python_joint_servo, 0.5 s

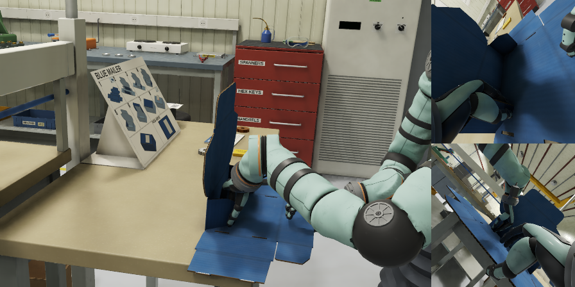R joints 18 19 -66 116 -29 -83 95, 382 12 807, 61 11 -79, 78 14 62, 48, tips 13 9 105, 18 70 105, 4 70 106. L joints 50 33 -46 94 65 -71 19, 535 58 815, 12 8 -99, -58 81 -1, 0, tips 11 -32 105, 18 -42 105, 4 -42 104. Torso joints 231. Base. Camera 427 947 1255, 15 -94 -29, -98 -17 4
right.servo_j([0.318, 0.335, -1.158, 2.023, -0.501, -1.440, 1.661])
right.gripper.move(0.048)
right.move_thumb(0.013, 0.009, 0.105)
right.move_index(0.018, 0.070, 0.105)
right.move_middle(0.004, 0.070, 0.106)
left.servo_j([0.873, 0.581, -0.805, 1.638, 1.131, -1.238, 0.327])
left.gripper.move(0.000)
left.move_thumb(0.011, -0.032, 0.105)
left.move_index(0.018, -0.042, 0.105)
left.move_middle(0.004, -0.042, 0.104)
torso.move(0.231)
base.move(0.000, 0.000, 0.000)

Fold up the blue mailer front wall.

right.servo_j([0.323, 0.339, -1.152, 2.018, -0.495, -1.433, 1.661])
left.servo_j([0.865, 0.573, -0.813, 1.614, 1.120, -1.218, 0.304])
left.move_thumb(0.016, -0.056, 0.094)
left.move_index(0.016, -0.029, 0.098)
left.move_middle(0.004, -0.037, 0.101)
